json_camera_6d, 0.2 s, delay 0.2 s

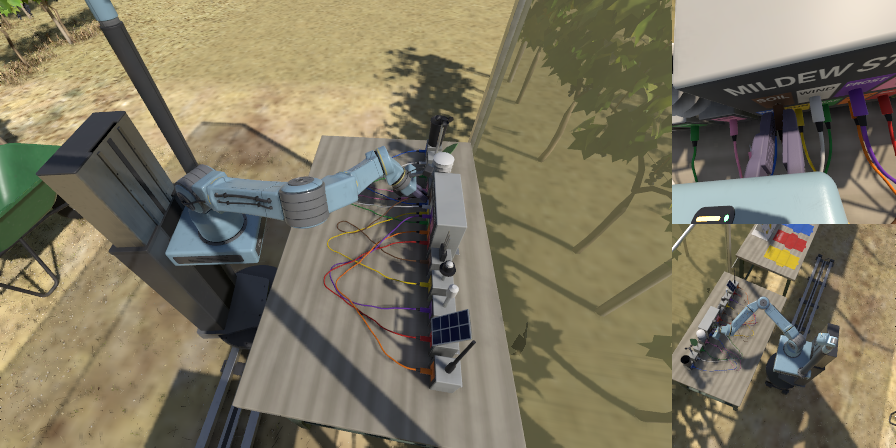R 280 -88 957, 79 48 39, -16 77 -62, 10. Camera 812, -6 -63 -77
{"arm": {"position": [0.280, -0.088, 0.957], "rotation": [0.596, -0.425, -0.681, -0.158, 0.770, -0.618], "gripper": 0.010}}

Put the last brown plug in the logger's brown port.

{"arm": {"position": [0.288, -0.087, 0.956], "rotation": [0.590, -0.429, -0.684, -0.158, 0.769, -0.619], "gripper": 0.000}}
